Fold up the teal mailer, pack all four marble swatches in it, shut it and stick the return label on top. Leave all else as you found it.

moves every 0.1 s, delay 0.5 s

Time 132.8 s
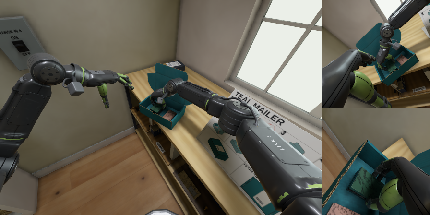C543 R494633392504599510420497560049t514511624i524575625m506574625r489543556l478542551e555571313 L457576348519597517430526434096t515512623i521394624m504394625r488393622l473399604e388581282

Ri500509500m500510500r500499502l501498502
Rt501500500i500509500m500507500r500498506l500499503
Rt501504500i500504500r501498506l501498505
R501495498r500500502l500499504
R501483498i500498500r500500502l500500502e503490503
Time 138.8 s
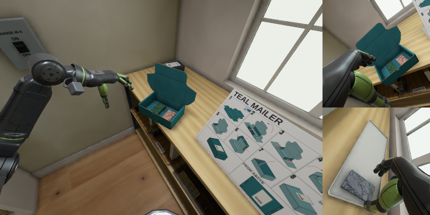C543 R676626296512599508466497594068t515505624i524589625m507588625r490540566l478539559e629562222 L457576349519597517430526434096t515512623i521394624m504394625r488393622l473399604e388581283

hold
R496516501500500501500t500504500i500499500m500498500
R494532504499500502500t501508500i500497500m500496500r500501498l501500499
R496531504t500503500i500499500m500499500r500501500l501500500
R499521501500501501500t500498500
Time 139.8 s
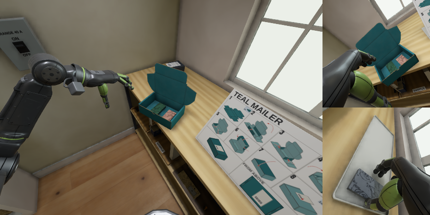C543 R674638298510599507466497594063t515509624i524587626m507586625r490541566l479540559e629564227 L457576349519597517430526434096t515512623i521394624m504394625r488393622l473399604e388581283

Rt503534494i499487498m499488497r500500497
Rt504542490i499482497m499483495r500500497l500500497
Rr500500497
Ri499483497m500483496r500500497l501500498
Rt504533492i499485498m500485497r500500497l501501498
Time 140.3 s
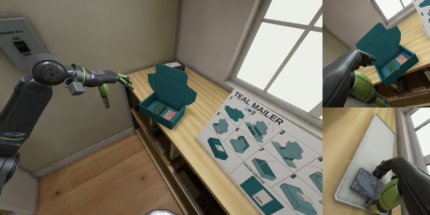C543 R675639298510599506467498594057t514509624i524582626m507581625r490540566l479540559e630563229 L458576349519597517430526434096t515512623i521394624m504394625r488393622l473399604e389582284

R499502498t504529494i499487498m500487497r500500497l500501498
R499494498t503525496i499490499m499489498l500500498
R497479499t503521497i499492499m499491498r500501497l500500498
R494458502t502515498i499494499m499493499l500501498
R486448506501499500500t501508499i500497499m500496499r500501497l500501498
R476451516501497499500t501511498i500495499m500495499
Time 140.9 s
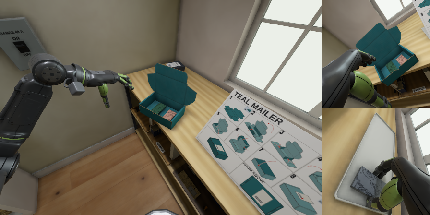C543 R675639298510599506467498594048t513515624i524578625m507579625r490540560l479540555e630563228 L458576349519597517430526434096t515512623i521394624m504394625r488393622l473399604e389582284

R469459524500497500500t500517497i500492499m500492498r499501499l500501499
R467463528500497500500t501523496i499489499m500489498r499502500e501496503
R467464528500497500500t501526495i499487499m500487497
R466463528r500501500
R465464527500498500500t501525495i499488498
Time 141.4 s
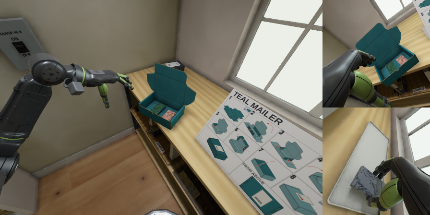C543 R671622300510599507466497594050t515515624i524579625m506579625r490541557l478541551e628559221 L457576349519597517430526434096t515512623i521394624m504394625r488393622l473399604e387581283

R466463526500497500500t502523495i499489498m499488497
R466463526500497501500t502522496i499490498m499489497
R466464527501497501500t502521497i499491499m499490498
R466464527501497500500t502520497
R466464527500497500500
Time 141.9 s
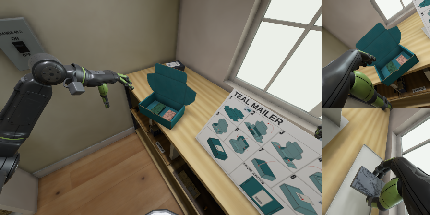C543 R653603316510599507461497592048t514516624i524579626m507579625r490543556l478542551e629556224 L457576349519597517430526434096t515512623i521394624m504394625r488393622l473399604e387581283

R466464527500497500500t501519497m500490498
R466463527500497500500
R465464526500497500500
R463466524i499491499
R458471520501497500500
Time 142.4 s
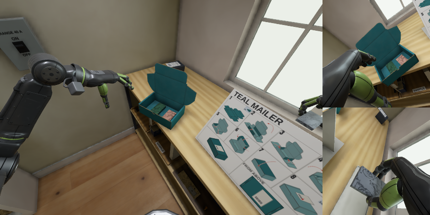C543 R637586329509599508457497590049t514515624i524579625m506579625r490543556l478542551e631553233 L457576349519597517430526434096t515512623i521394624m504394625r488393622l473399604e388581283

R452477514501494500500
R448484507500493500500e494489519
R445493500500492500500e495490514
R444499495501492500500
R445503493500492501500
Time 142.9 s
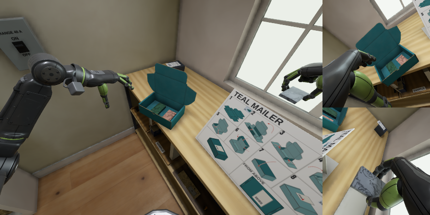C543 R617567346509599508452497588049t513515624i524579625m507579625r490543556l478542551e629546254 L457576349519597517430526434096t515512623i521394624m504394625r488393622l473399604e388581283

R445503492500491501500
R444503492500491500500
R444504492500492500500
R445505493500492501500e490493521
R446508496500491501500e488491523
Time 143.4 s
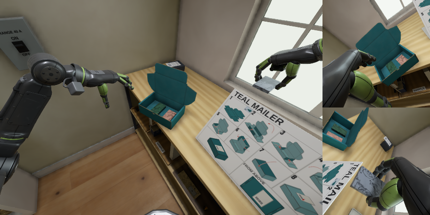C543 R589562348508599510440497580049t513515624i524579625m507579625r490543556l478542551e627542261 L457576349519597517430526434096t515512623i521394624m504394625r488393622l473399604e388581283

R447513500500492500500
R451521507500494500500
R457528514500496501500
R464533520501498501500
R469537523501498500500
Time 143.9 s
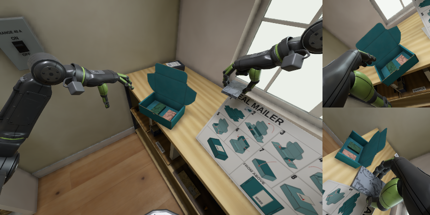C543 R562565345506599510430497571049t513515624i524579625m507579625r490543556l478542551e623540269 L457576349519597517430526434096t515512623i521394624m504394625r488393622l473399604e388581283

R473538525e477510528
R474538526t500519497e474511528
R474539527501499501500e472513527
R474539526
R474539526500499500500
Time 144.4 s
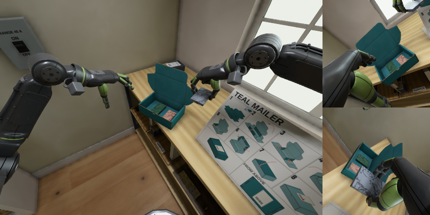C543 R536580352505599511423497563049t513515624i524579625m507579625r490543556l478542551e612541288 L457576349519597517430526434096t515512623i521394624m504394625r488393622l473399604e388581282

R474538527
R475539527501499500500
R475539526
R481530520
R492513510501500500500
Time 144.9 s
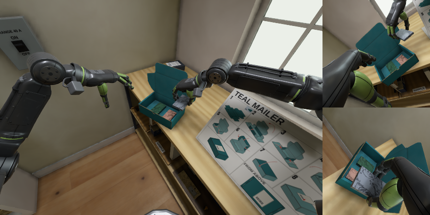C543 R521601366504599511421497561049t512515624i523579625m507579625r490543556l478542551e597548302 L457576348519597517430526434096t515512623i521394624m504394625r488393622l473399604e388581283

R500501502
hold
hold
hold
hold
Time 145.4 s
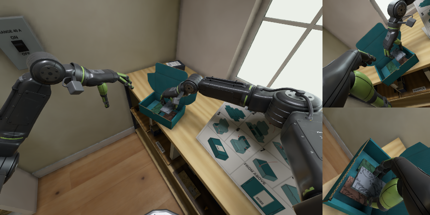C543 R509620378505599510420497560049t512515624i523579625m507579625r490543556l478542551e582557310 L458576348519597517430526434096t515512623i521394624m504394625r488393622l473399604e388581282

R502498500
hold
R502498499
hold
hold
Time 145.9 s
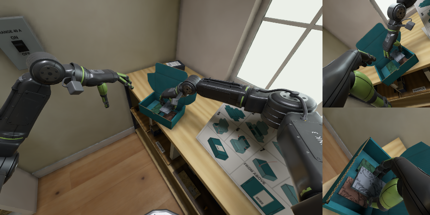C543 R509621379505599511420497560049t512515624i523579625m507579625r490543556l478542551e581558310 L457576348519597517430526434096t515512623i521394624m504394625r488393622l473399604e388581283

R502511498t503519497i500492499 L478503492500495500500t500490501i500505501m500506500r500506500l500506503
R503523497e497510500 L456508485500489500500t500484501i500512501m500512500r500512500l500511505
R502528496e495514500 L447510482501487500500t500485501i500514501m500512500r500512500l500511504
R501525497e494515500 L451509483501488501500t500488500i500511500m500512500r500512500l500511502
R502522498e494514500 L470505489500493501500t500487500i500511500m500512500r500512500l500513501
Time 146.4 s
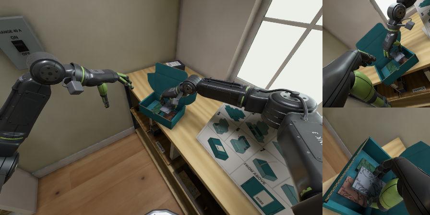C543 R509621380505599511420497560049t512515624i523579625m507579625r490543556l478542551e582558310 L457576348519597517430526434096t515512623i521394624m504394625r488393622l473399604e388581282

R502516499t501514498i499494500m500493499e495510500 L491501496t500487500i500511500m500512500r500512500l500511500
R502508500t500505500i500498500m500498500e496505501 Lt500489500i500511500m500512500r500512500l500504500
Rt500499500i500501500m500501500 Lt500497500i500510500m500511500r500510500l500503500
Rt500497500i500503500m500503500 Lt500498500i500505500m500505500r500505500
Rt500495500i500505500m500505500 L501499499500499500500t500501500i500501500m501500500r500503500
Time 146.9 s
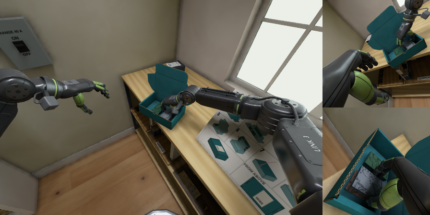C543 R511635379505599511420497560049t514515624i524579625m507579625r490543556l478542551e581566310 L435581342515596522444526422064t515491624i521413626m504412625r488412622l473417609e375580262

Rt501494500i500505500m500505500r500499502l500498503 Lt500493499i500504499m500501500
Rt502495500i500502500m500502500r500498506l500499503 Lt500498500i500502500m500502500
Rt501499500r500499504l501498506 Lt500494499i500505499
R501496499t501501500m499499500l500499504 Lt500501500i500499500
R501484499r500500502l500500503
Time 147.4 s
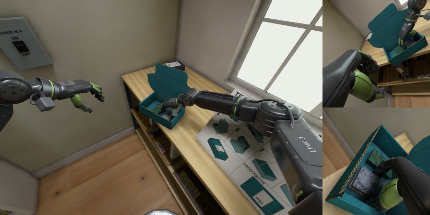C543 R510637379505599511420497560054t513513624i524581626m507582625r490543556l478542551e580566310 L435581342515597521444526422042t515482624i521425626m504425625r488425622l473424609e374580262

R501470498500500501500l500500502
R501459494500500503500r500500502
R502454489501500505500r500500502e517479496
R510456483501500505500r500500502l501500501
R518460478501501505500r500500502
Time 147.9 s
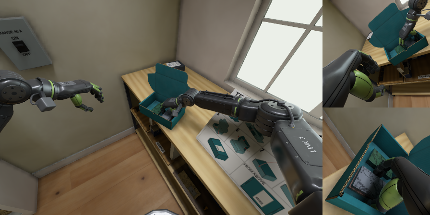C543 R510635379505599511420497560061t515509624i524585626m506585625r490541561l478540557e581565309 L435581342515597521444526421036t515478624i521427625m504427625r488426622l473424609e374580261

R522462476501501506500
R522463475501500506500r500499501l500499501
R522464475501500506500r500499501
R521464475501501505500e529487475
R521463475500501505500e526486475 L500499499
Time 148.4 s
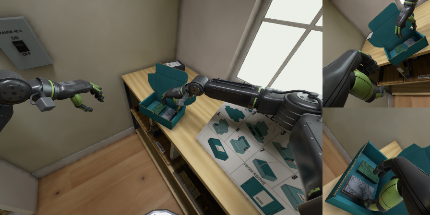C543 R513615374498599513421491560060t515509624i524585626m506585625r490541564l479540559e589556307 L435581342515597521444526421037t515479624i521427625m504427625r488426622l473424609e374580262

R521463475500500506500
R522464475501500506500
R521466476501500505500
R513479485
R504492495
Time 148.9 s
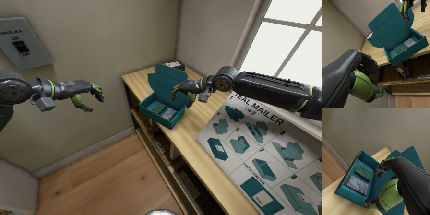C543 R523595361488598516423481561060t515509624i524585626m506585625r490540566l478539560e607550294 L435581342515597521444526421037t515479624i521427625m504427625r488426622l473424609e374580262

hold
hold
hold
hold
R500499497
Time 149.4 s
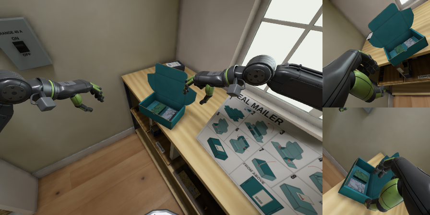C543 R532580351480596517425474561060t515509624i524585626m506585625r490540566l478539560e618546281 L434581342515597521444526421037t515479624i521427625m504427625r488426622l473424609e374580262

R500499497
hold
hold
hold
Rt500498500i499503500m500501500r500500501
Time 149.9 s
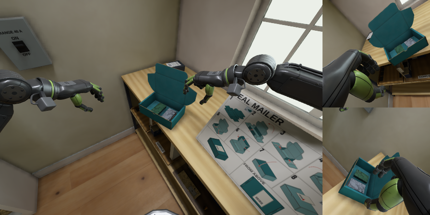C543 R532580351480597516425474561060t515509624i524585626m506585625r490540566l478539560e618546281 L434581342515597521444526421037t515479624i521427625m504427625r488426622l473424609e374580262

Rt500491501i499510501m500507501r500498512l501499504
Rt500484500i498515500m499514501r498512541l501501526
Rt500482499i498514499m498518500r497546553l497524546
Rt500488498i498510498m498514499r497564539l492560538
Ri499506498r499552513l492561515
Rm500503499r501522500l497535497
Rr501509498l500512495
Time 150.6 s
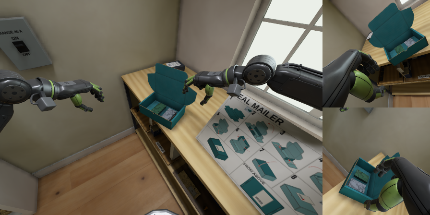C543 R532580351480597516425474561072t515503625i523592627m506589626r490538574l479538563e618546281 L434581342515597521444526421037t515479624i521427625m504427625r488426622l473424609e374580262

Rl500506496
Ri500503499 B501505496
B503513488
B505523479
B507532472
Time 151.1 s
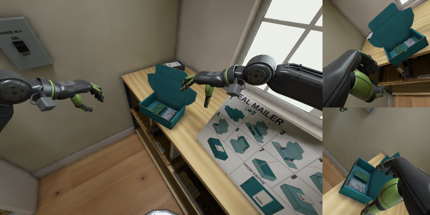C543 R532580351480597516425474561096t515488623i521603625m504606625r488602622l472599605e618546281 L434581342515597521444526421037t515479624i521427625m504427625r488426622l473424609e374580262

B509540465
B511547458
B513553453
B514557449
B515559446
